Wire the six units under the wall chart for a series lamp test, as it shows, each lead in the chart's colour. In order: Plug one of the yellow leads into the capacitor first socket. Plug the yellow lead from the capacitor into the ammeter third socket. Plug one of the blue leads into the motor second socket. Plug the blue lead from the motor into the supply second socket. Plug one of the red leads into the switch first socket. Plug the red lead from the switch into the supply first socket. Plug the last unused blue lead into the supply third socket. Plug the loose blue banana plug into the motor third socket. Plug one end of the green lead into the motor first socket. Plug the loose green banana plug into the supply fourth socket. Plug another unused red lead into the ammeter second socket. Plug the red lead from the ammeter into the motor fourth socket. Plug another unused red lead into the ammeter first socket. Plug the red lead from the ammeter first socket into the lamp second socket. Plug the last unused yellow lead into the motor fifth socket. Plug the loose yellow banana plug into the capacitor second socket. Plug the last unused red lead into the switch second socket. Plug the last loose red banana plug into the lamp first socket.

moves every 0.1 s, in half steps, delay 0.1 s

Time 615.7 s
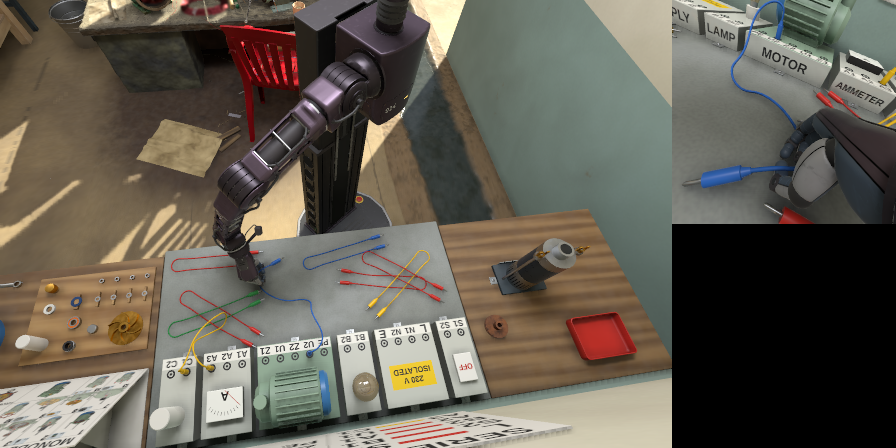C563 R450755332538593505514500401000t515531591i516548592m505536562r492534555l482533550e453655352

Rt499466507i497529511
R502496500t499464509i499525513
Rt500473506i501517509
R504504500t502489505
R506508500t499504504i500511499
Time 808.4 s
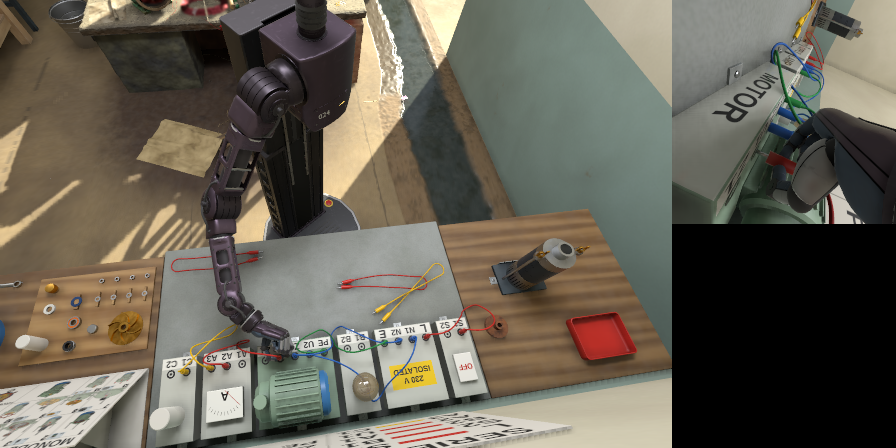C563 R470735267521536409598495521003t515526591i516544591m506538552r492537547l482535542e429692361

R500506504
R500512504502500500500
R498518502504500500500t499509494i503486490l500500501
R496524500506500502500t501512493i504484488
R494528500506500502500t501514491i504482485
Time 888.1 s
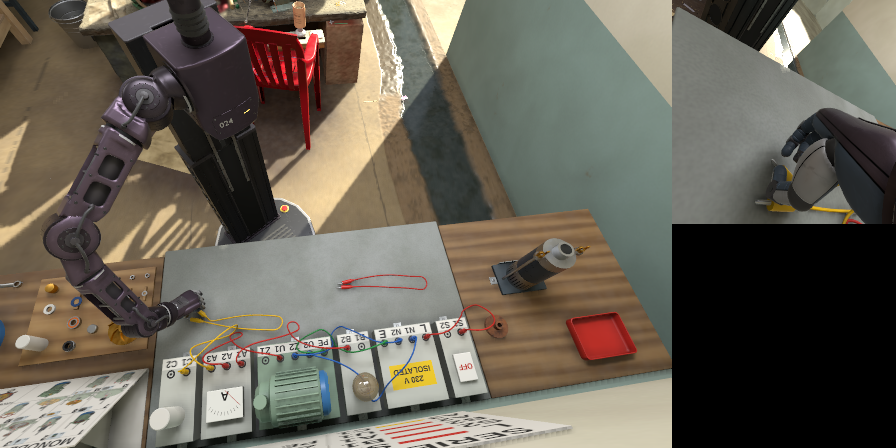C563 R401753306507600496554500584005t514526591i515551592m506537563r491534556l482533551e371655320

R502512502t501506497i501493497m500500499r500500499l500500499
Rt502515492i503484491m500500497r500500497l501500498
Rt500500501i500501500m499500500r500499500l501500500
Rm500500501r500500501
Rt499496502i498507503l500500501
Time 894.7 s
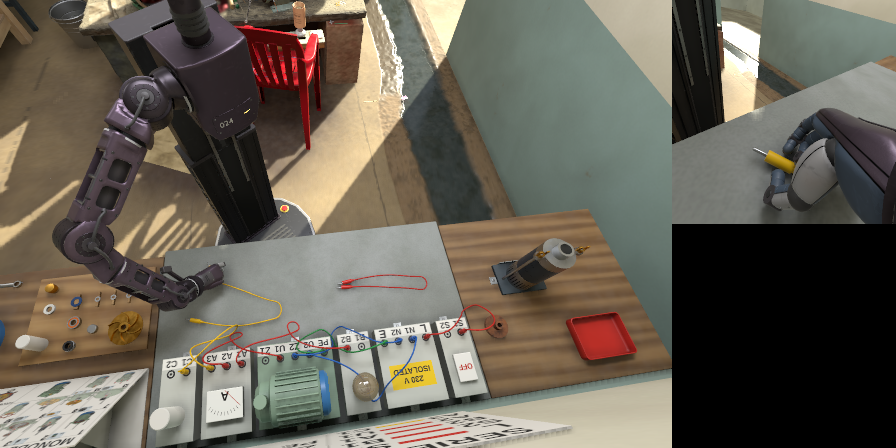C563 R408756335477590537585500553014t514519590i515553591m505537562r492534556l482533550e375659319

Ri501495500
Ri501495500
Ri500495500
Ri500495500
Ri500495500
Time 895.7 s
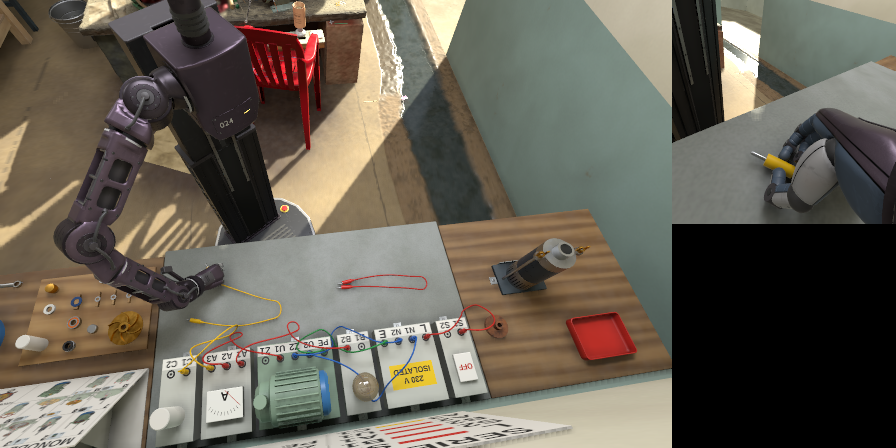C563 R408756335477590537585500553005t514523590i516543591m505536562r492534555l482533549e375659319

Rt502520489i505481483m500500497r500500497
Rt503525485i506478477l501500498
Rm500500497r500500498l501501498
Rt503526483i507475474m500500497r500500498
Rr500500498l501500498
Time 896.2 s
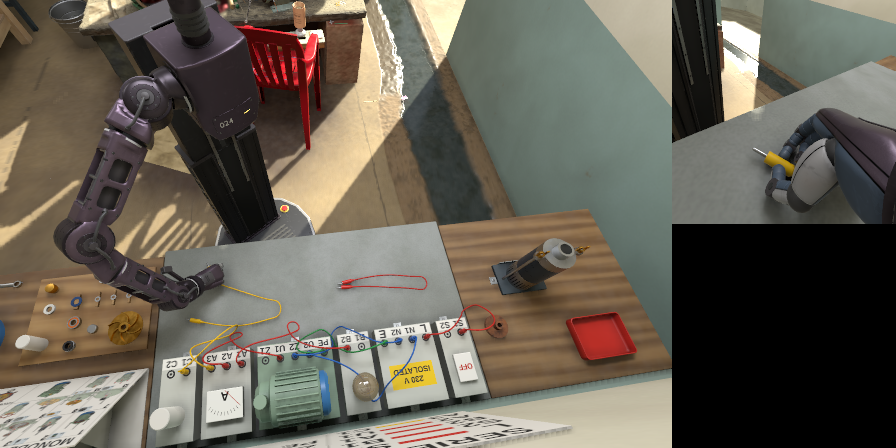C563 R408756335477590537585500553002t515526591i516544592m505537559r492534552l482533547e375659319

R500496502i507474473m500500497r500500498l500500498
R500492502
R502480500500500498500t502524482i507474472m500500498r500500498l500500498
R502466500500500494500m500500498r500500498
R504452496499500482500
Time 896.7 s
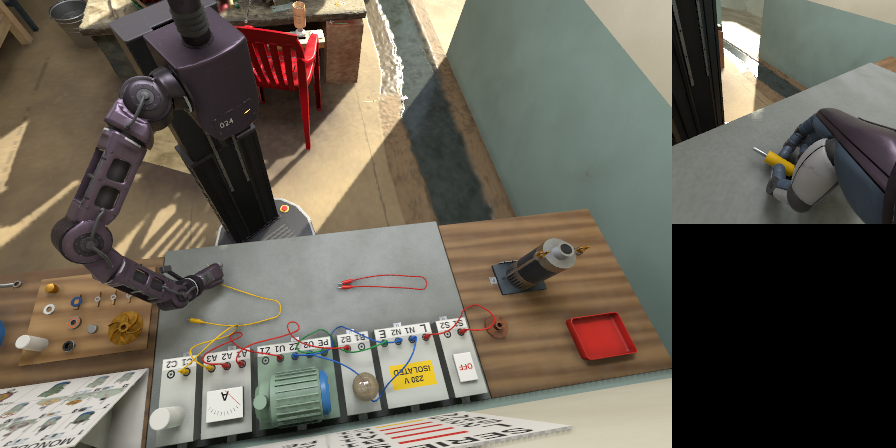C563 R408753335478590537585499553002t515527591i516545593m505537555r492534550l482533545e372656319

R506446490497500470500
R511444481492502454500i507473471m500501499r500501499l500501499
R521446471488504444500
R530448457481508439500
R542454444475510441500
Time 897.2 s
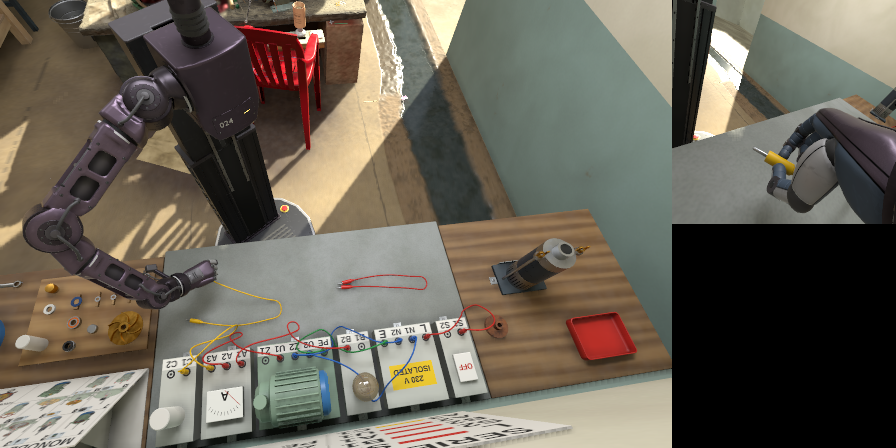C563 R412739330512594531580473553002t515527591i516545593m505538553r492535548l482534543e361650324

R549460434470514445500t502523483m500500499r500501499l500501499
R557462429468516451500
R559466425464520458500
R563472425460522464500
R565478423459524470500
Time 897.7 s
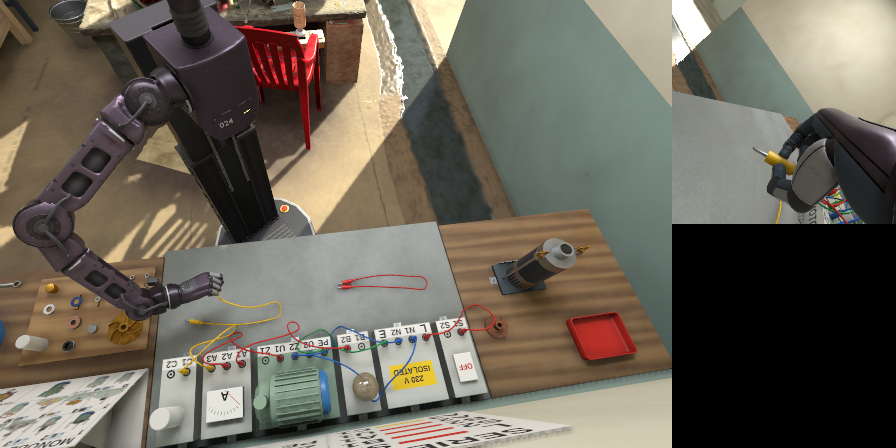C563 R427729311555584500571454553002t515527591i516545593m505538552r492535547l482535542e360651325

R567482421459524474500
R566484419455526480500i508473470r499501500
R567488421453528486500e524524495
R569492421452532492500
R571498421450534498500
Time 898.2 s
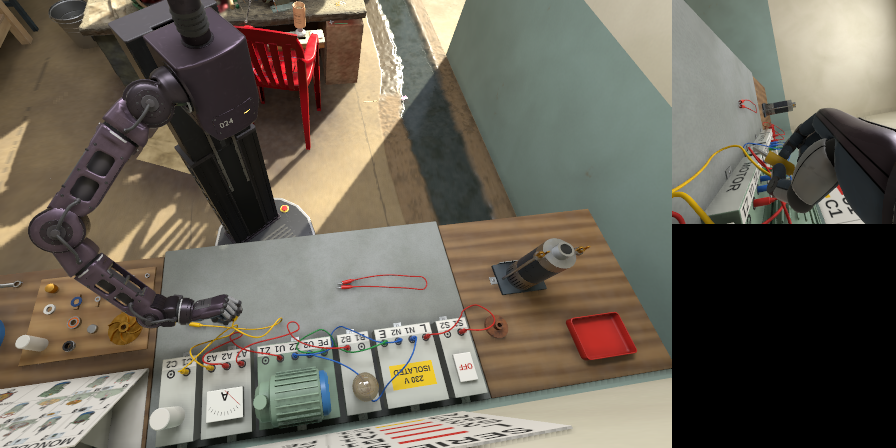C563 R443725291565566462574459554002t515527591i516545593m505538552r491536547l482535542e364656324

R565506427450536506500
R559510433451538514500
R550516446455536520500
R536520460463530522500t504527479i508472472
R523518475473522519500
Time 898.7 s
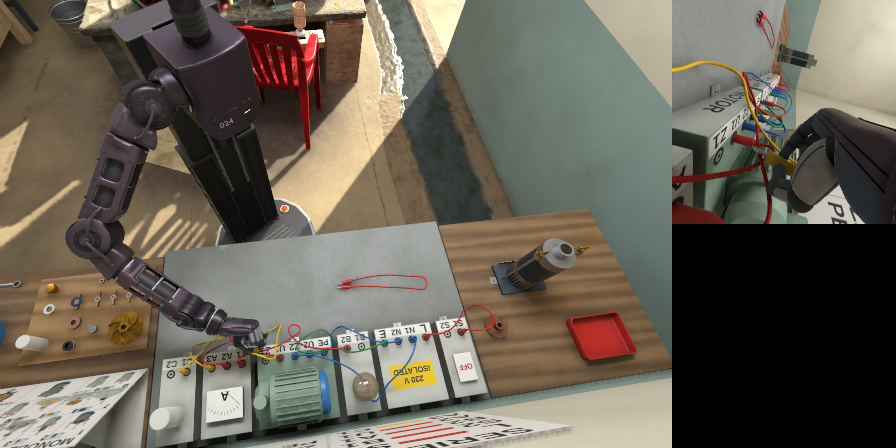C563 R458725271543543421590485541002t515527591i516545593m505538552r491536547l482535542e373672327

R509512488483516515500
R504506496
hold
R502500500
hold
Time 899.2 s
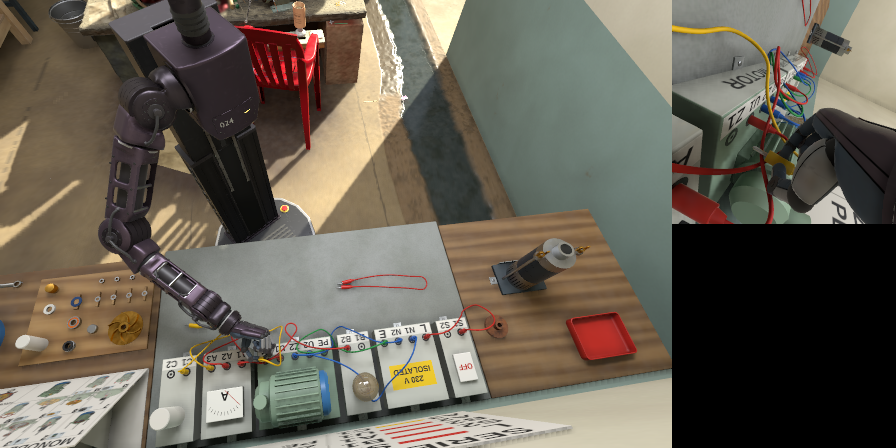C563 R460728266529536411595500531002t515527591i515545593m505538552r491536547l482535542e378684335

hold
R502500508
R501502518498500502500
R497504528496500502500
R497506532494500500500
R499514526
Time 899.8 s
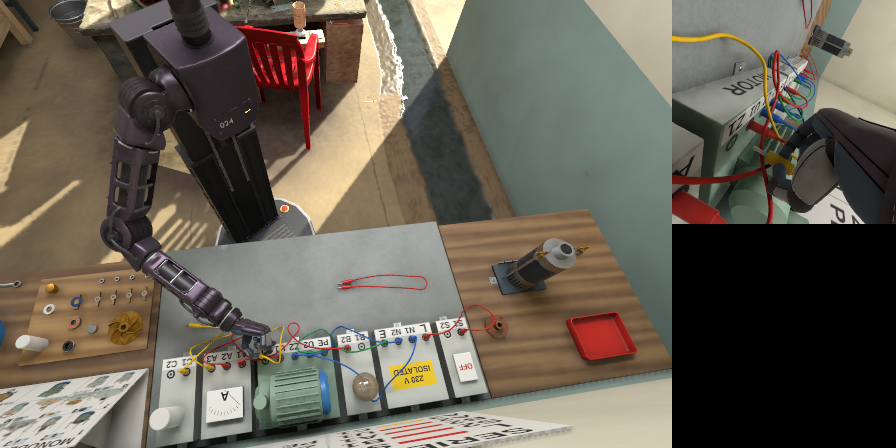C563 R460729270529535411595501531002t515527591i515545593m505538552r491536547l482535542e376688340

R501522512498500500500
R502524500
R502518490
R503508484
R503502480
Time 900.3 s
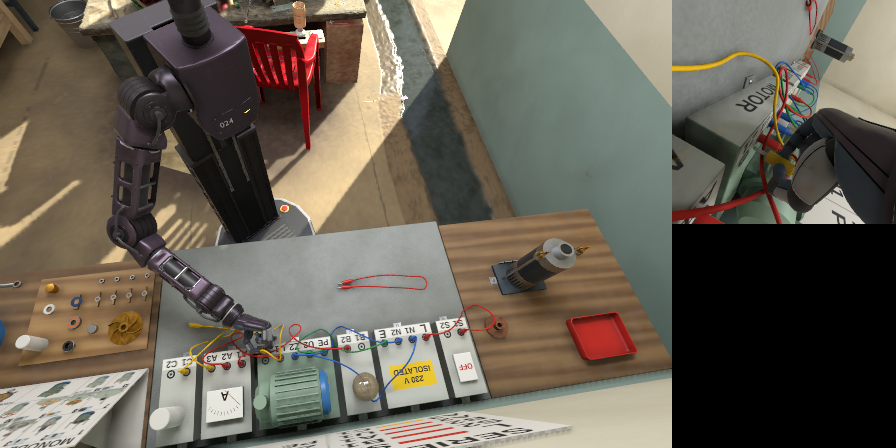C563 R460733271529533410595501531002t515527591i515545593m505538552r491536547l482535542e378688339

R503498480
R503498482
R502500490
R502504496
R502506500
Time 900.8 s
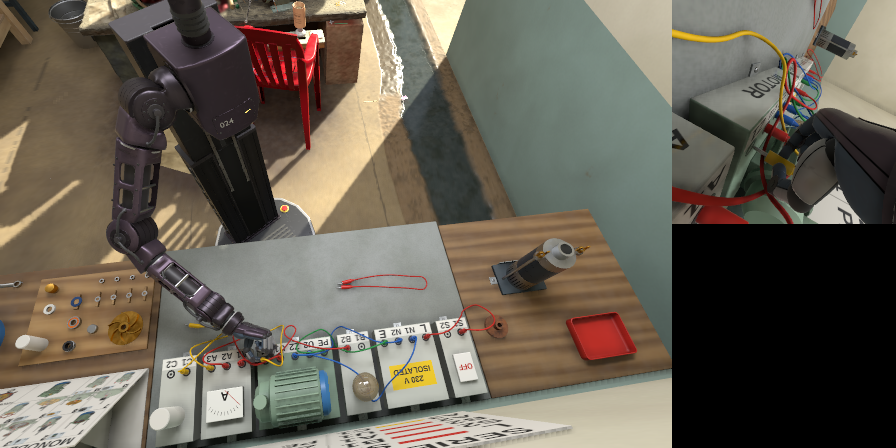C563 R460734267529533410595501531002t515527591i515545593m505538552r491536547l482535542e380686336

R502506502
R502506502
hold
hold
hold
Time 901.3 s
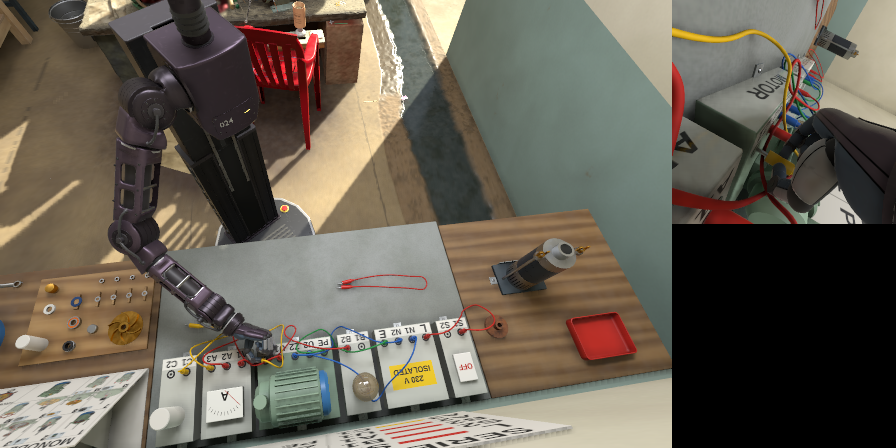C563 R460735266529533410595501531001t515527591i515545593m505538552r491536547l482535542e381686336

hold
hold
hold
hold
R502490502
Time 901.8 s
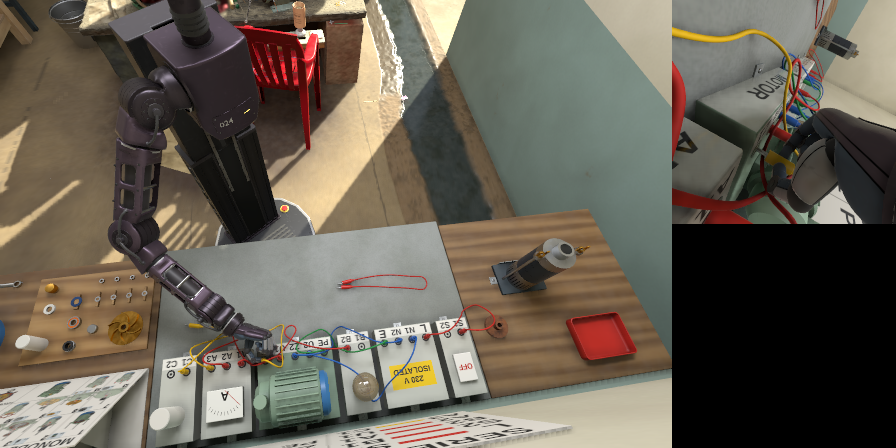C563 R460735266529533410595501531001t515527591i515545593m505538552r491536547l482535542e381686336

R502482502
R502474500
R500472500
R500472500
R500478502
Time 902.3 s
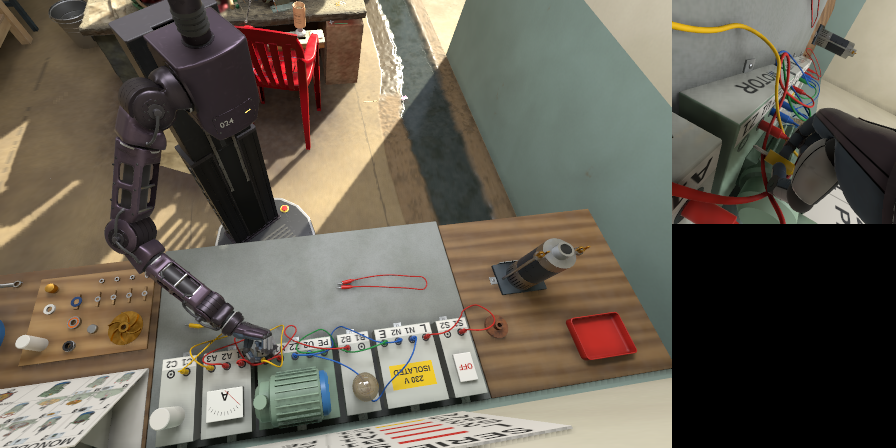C563 R460730266529533410595501531001t516528591i515545593m505538552r491536547l482535542e379685336

R500486502
hold
hold
hold
hold
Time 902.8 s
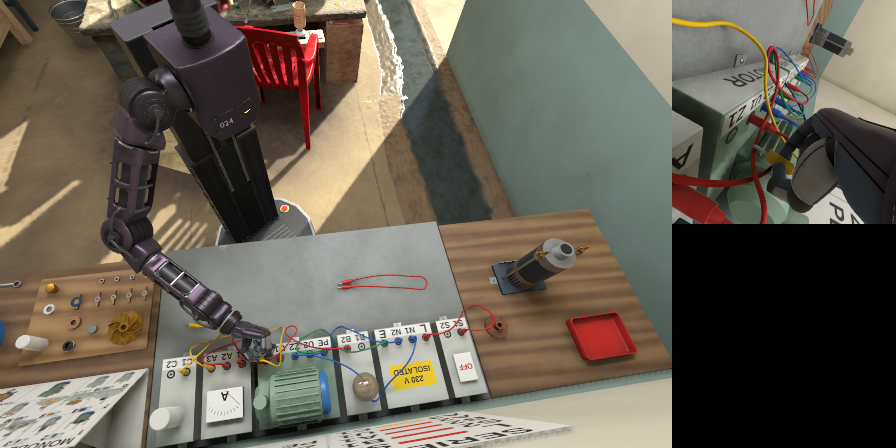C563 R460728266529533410595501531001t516528591i515545593m505538552r491536547l482535542e378685336

R500500510498498502500
R499502520496498502500
R497502528494498502500
R497504532494498502500
R497512524
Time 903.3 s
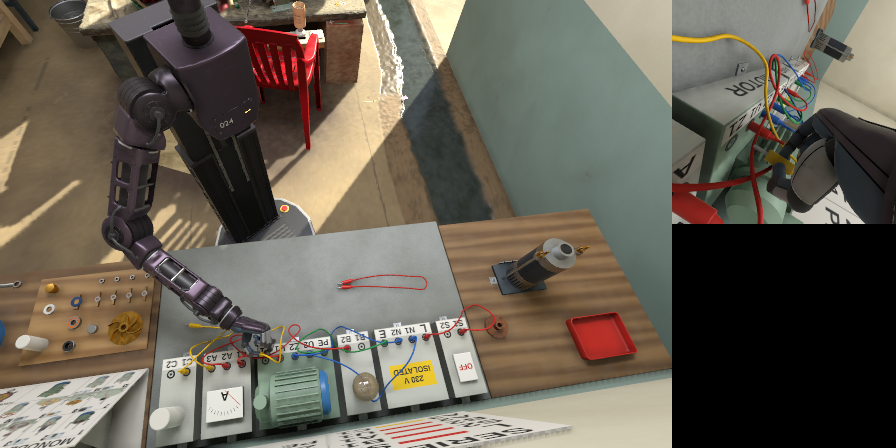C563 R460728271530531410595504532001t516528591i515545593m505538552r491536547l482535542e376688340

R499520514498500500500
R500522504498500500500
R502522498
R504514490
R503504484
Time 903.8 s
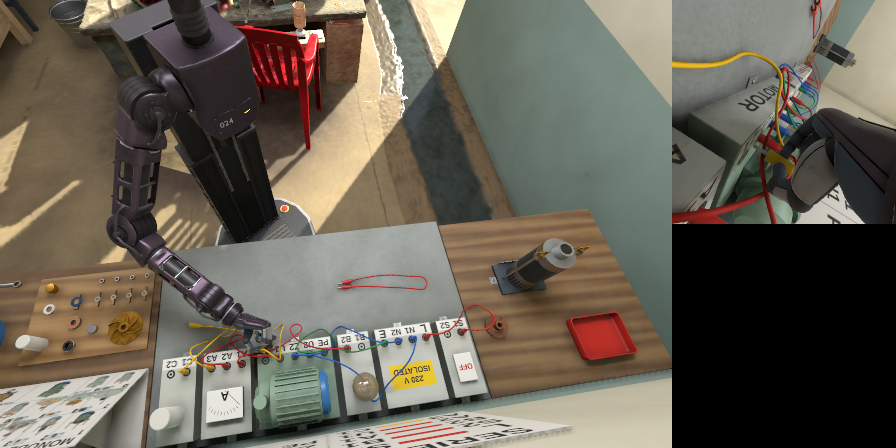C563 R460733271530530409594504533001t516528591i515545593m505538552r491536547l482535542e378689341

R503500482
R503498480
R503498482
R501500488
R502502494
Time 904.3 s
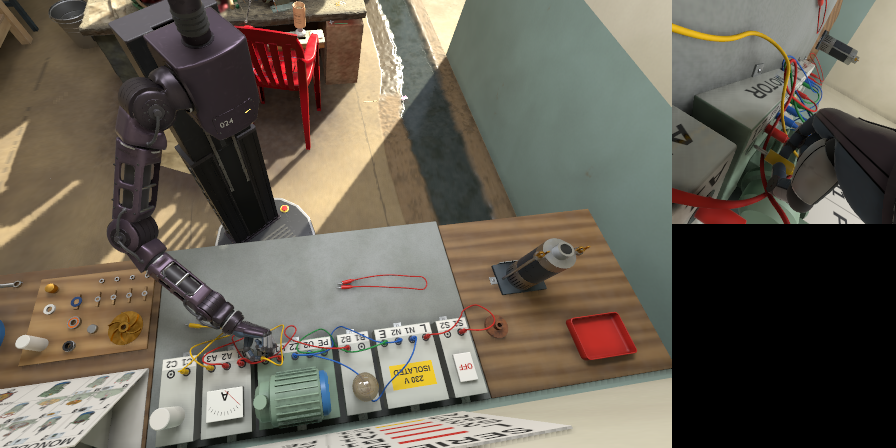C563 R460733267530530409594505533001t516528591i515545593m505538552r491536547l482535542e380687337

R502504498
R502506502
R502506502
hold
hold
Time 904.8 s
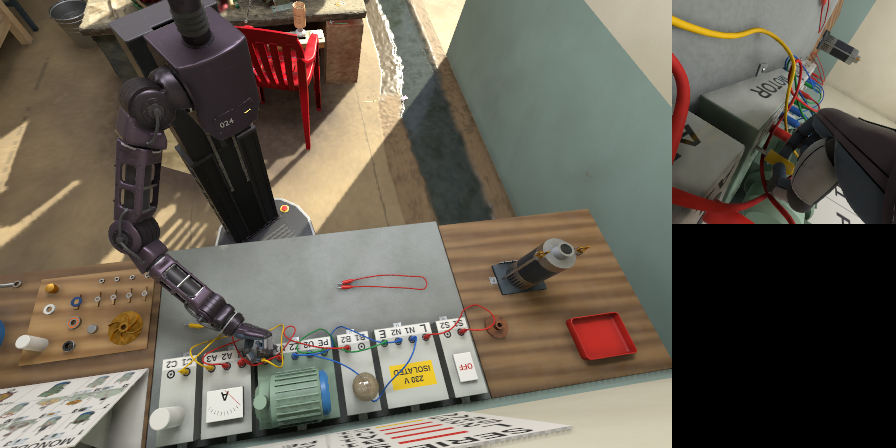C563 R460735266530530409594505532001t516528591i515545593m505538552r491536547l482535542e382687336

hold
R500504502
R500510504
R500514504
R500516504
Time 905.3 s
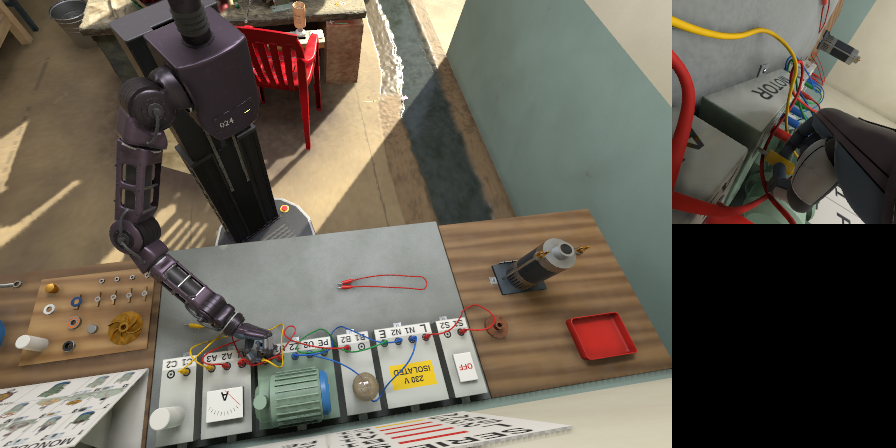C563 R460736266530530409594504532001t515528591i515545593m505538552r491536547l482535542e382687336

hold
R500506502
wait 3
Rt504526480i507473473
Rt504524483i507475476m500500501l500500501
Rt501512492i503488489m500499505r501498502l500500502
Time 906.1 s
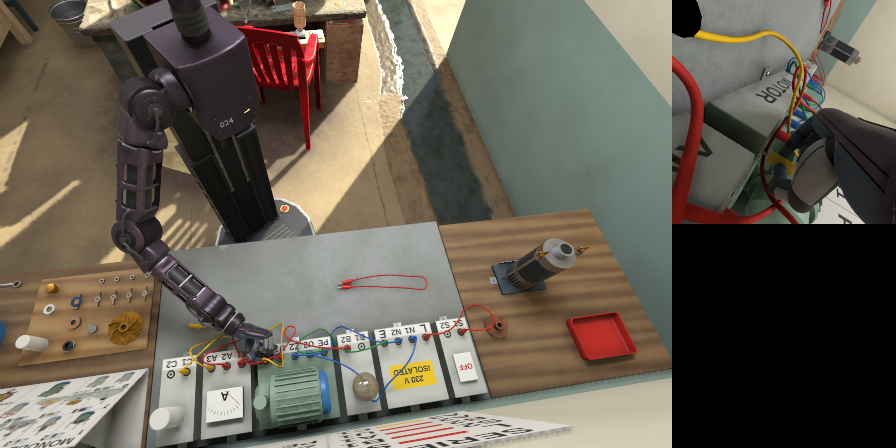C563 R460737267530530409594504532001t515528591i515545593m505538552r491536547l482535542e383687336

Rt500499498i500506497m500498507r500499505l500499504
Rt500494501i499512499m500499508r500498507l501498504
Rt500492501i499513499l500499503
Rt500492502m500501504r500499504
Rt500495500i499503500l500500501
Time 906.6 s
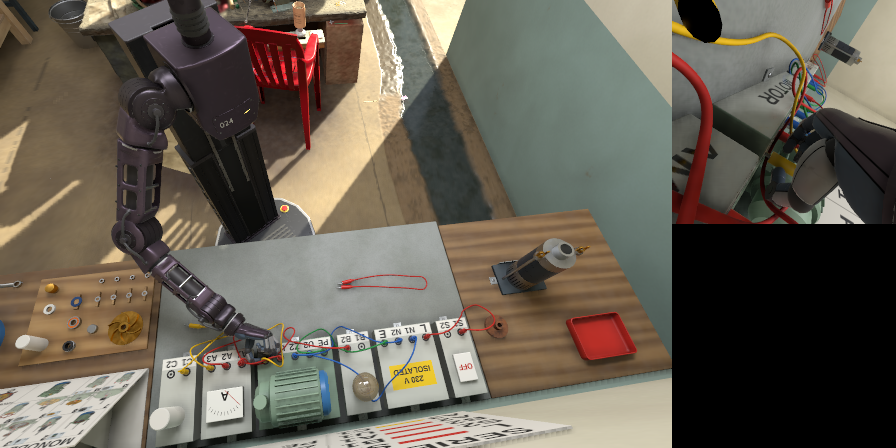C563 R460738267530530409594505532014t514521591i515558591m505536561r491534554l481534547e383688336

Ri500499500l500500501
Rl500500501
Rt500500499l500500501
hold
Rt500501500l501499502
Rt500501500l501500501
Rt500502500l501500501
Rl500500501
hold
R498500506504502498500
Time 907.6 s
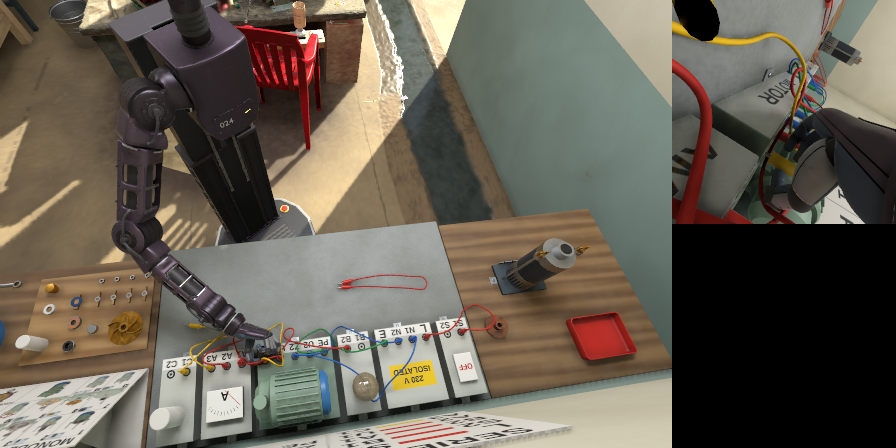C563 R460737267530530409594505532013t514521590i515557591m505537563r491534555l482533550e383688336

R496500510508502498500t500501501
R497500512510502498500
R496498510510502498500
R498500508506502498500t501500500
R500500504
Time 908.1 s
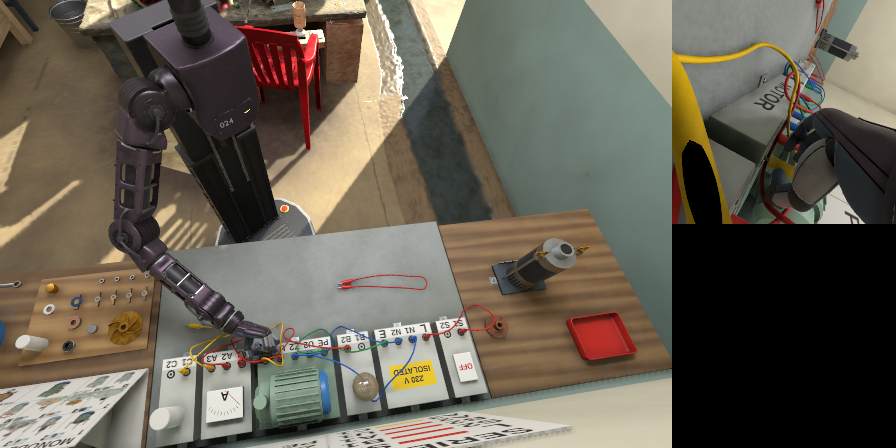C563 R459738269529536411595500531012t514522591i515557591m505537563r491534555l482533550e381687337

Rt501499500
hold
Rt500499500
R500502502
R500508502
R502512502
R502514500
